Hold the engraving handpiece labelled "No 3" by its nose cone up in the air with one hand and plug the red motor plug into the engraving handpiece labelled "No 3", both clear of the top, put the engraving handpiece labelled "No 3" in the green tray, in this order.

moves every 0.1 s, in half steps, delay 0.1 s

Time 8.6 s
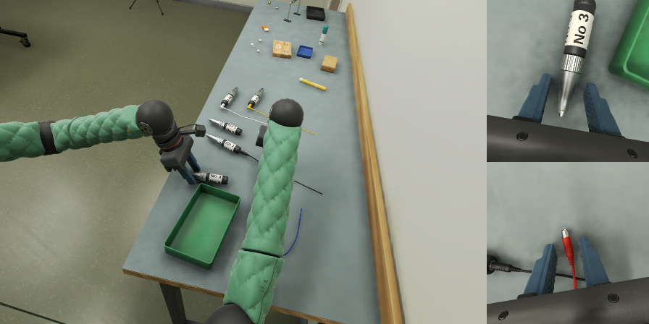C547 R536664409498597526598507482028e507652278 L480665384542591494486500401040e353675424

R500498497500500500472 L499496498500502500460
hold
R499496498
hold
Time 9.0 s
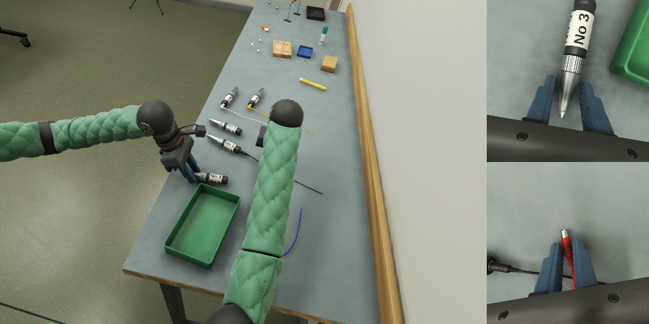C547 R536664409498597526598507482009e507652278 L480665384542591493485500401020e353674424

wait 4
R499496496 L499496496
hold
hold
hold
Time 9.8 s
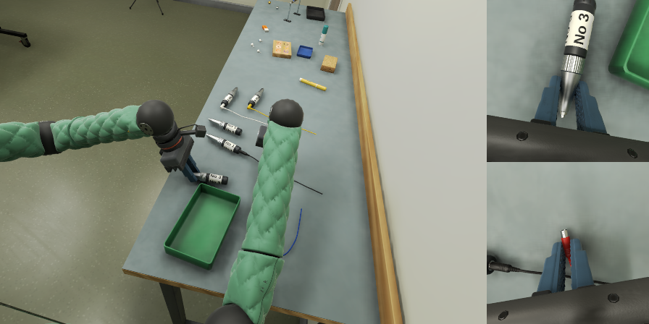C547 R536664409498597526598507482008e507652278 L480665384542591493485500401019e353674424

R499490498 L500490497
R499482498 L500482497
R501470494 L503470498502500499500
R503462490501498502500 L508462497503502498500
R508460481502494503500e504488505 L520458500506508498500
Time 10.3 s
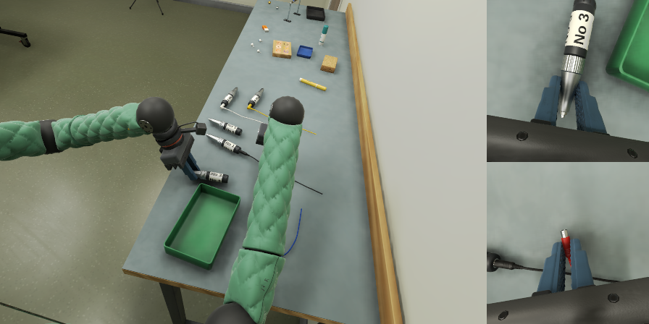C547 R536660408498597526598507482008e508649278 L481660384542591494485500401019e356672425

R515462471502488506500e505492496 L538458504509516498500
R521470459503484508500 L555464506512524496500
R527476450503480510500 L568468507515528494500
R529480445504478512500 L573472507516530495500e559468495
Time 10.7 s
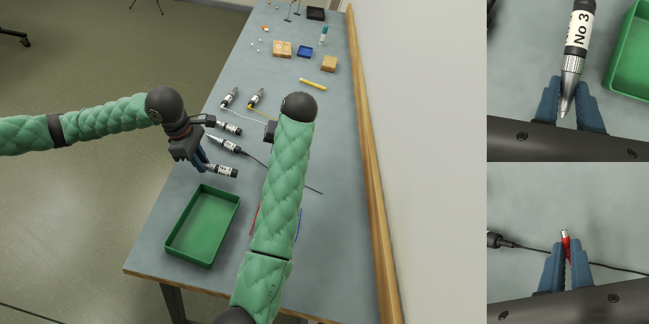C547 R539654403493596527599510490008e510648275 L488654385542590495474507404019e363666426

R531480441505476514500 L576472508518532494500e562466493
R529482443504476512500e523476465 L576474508517532492500
R531480441504476512500e530464460 L577472509517532492500
R531478444504478512500e530458460 L575472506518530494500
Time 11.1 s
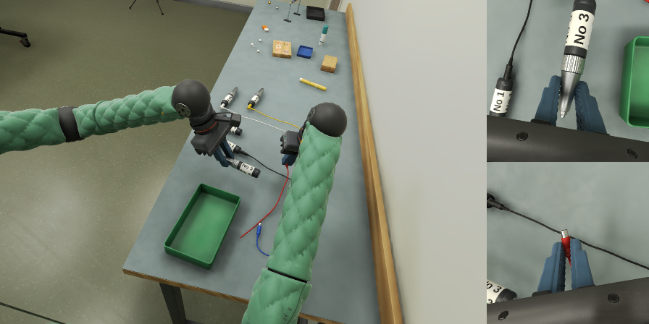C547 R546651391479594527598520508008e515646266 L505649388544589496452520414019e376658426

R529480443504478512500e526462465 L574474509518530494500
R531478441506476511500e526458468 L576472511516532495500
R528480444504476512500e526448468 L574472509515532494500
R529478445504478512500e521452474 L573474507517532492500
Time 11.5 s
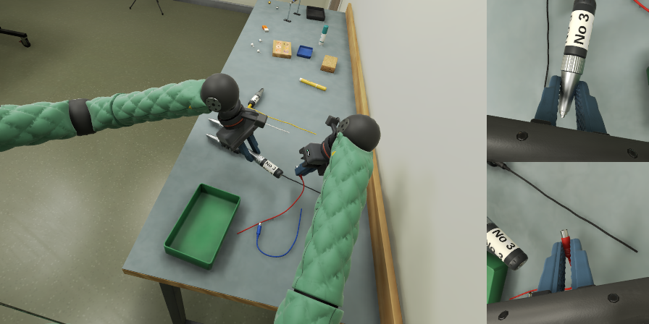C547 R553647378466591526593527526008e522638255 L523644390546589496434531432019e388648424

R529478445504478512500e517456482 L571474511517532492500
R524482449503478510500e513458488 L568474511515530494500
R520480457504480509500e512460496 L560476510514526495500
R511482474503486508500e506470508 L545480506511520494500
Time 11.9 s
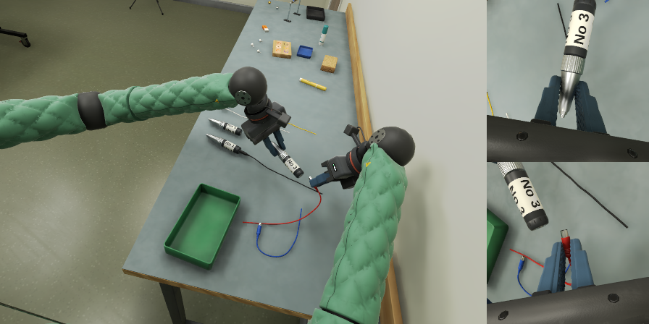C547 R560643367454586522584534542008e527627246 L539639392548587496422541454019e399639421

R502486493501492504500e501476522 L528486504508512497500
R493488508 L512490503503506498500
R491492512500498500500
R492496509
